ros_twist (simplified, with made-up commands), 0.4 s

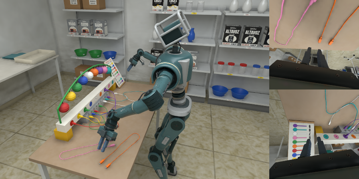R 500 -343 203, 52 21 -82, -38 93 0, 22. L 336 591 81, 22 54 -82, -93 36 -1, 22. Base. Camera -105 1307 890, 28 -84 -46, -95 -31 -1

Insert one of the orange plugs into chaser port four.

right_twist: {linear: {x: 0.000, y: 0.000, z: 0.000}, angular: {x: 0.00, y: 0.00, z: 0.00}}
right_gripper: {position: 0.022}
left_twist: {linear: {x: -0.027, y: 0.042, z: -0.014}, angular: {x: 0.00, y: 0.00, z: 0.05}}
left_gripper: {position: 0.022}
cmd_vel: {linear: {x: 0.000, y: 0.000}, angular: {z: 0.000}}
